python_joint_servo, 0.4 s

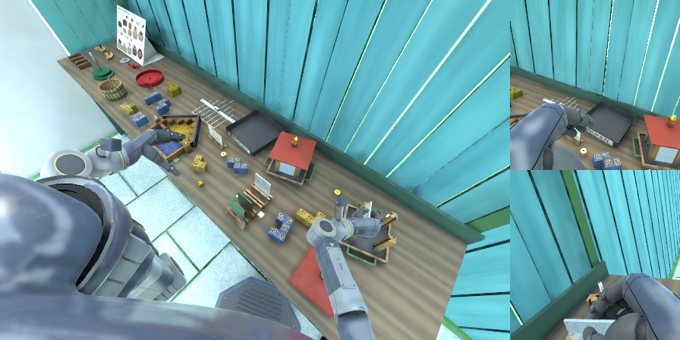R joints 5 0 -29 74 -75 -74 162, 492 -259 982, 81 -24 -53, -16 -97 20, 0, tips 17 43 121, 21 58 124, 5 57 124, -12 60 122, -28 77 109. L joints 83 11 -20 121 64 -100 2, 368 344 1207, 35 -59 -73, -92 -37 -14, 96, tips 15 12 123, 21 -106 124, 4 -106 125, -13 -107 122, -28 -104 102. Torso joints 801. Base. Head 19 56. Camera 100 24 1651, 53 18 -83, 32 -95 0
right.servo_j([0.086, 0.004, -0.498, 1.289, -1.318, -1.296, 2.824])
right.gripper.move(0.000)
right.move_thumb(0.017, 0.043, 0.121)
right.move_index(0.021, 0.058, 0.124)
right.move_middle(0.005, 0.057, 0.124)
right.move_ring(-0.012, 0.060, 0.122)
right.move_little(-0.028, 0.077, 0.109)
left.servo_j([1.453, 0.185, -0.357, 2.105, 1.110, -1.740, 0.029])
left.gripper.move(0.096)
left.move_thumb(0.015, 0.012, 0.123)
left.move_index(0.021, -0.106, 0.124)
left.move_middle(0.004, -0.106, 0.125)
left.move_ring(-0.013, -0.107, 0.122)
left.move_little(-0.028, -0.104, 0.102)
torso.move(0.801)
base.move(0.000, 0.000, 0.000)
head.move(0.331, 0.970)

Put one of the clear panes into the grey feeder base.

right.servo_j([0.067, 0.044, -0.508, 1.121, -1.325, -1.281, 2.961])
right.move_thumb(0.018, 0.053, 0.118)
right.move_index(0.021, 0.053, 0.122)
right.move_middle(0.005, 0.052, 0.122)
